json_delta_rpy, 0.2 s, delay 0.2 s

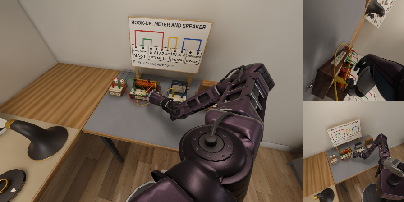R 420 -405 84, 71 -65 -27, 69 72 8, 13, tips 14 21 90, 14 58 91, 6 37 63, -8 33 56, -17 33 50. Base. Head -46 49. Camera 105 -59 559, 46 -47 -75, -72 -70 0

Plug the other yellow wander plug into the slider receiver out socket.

{"arm": {"position": {"x": -9.7, "y": 17.9, "z": 29.4}, "rotation": {"roll": 1.8, "pitch": 5.2, "yaw": 8.5}}}
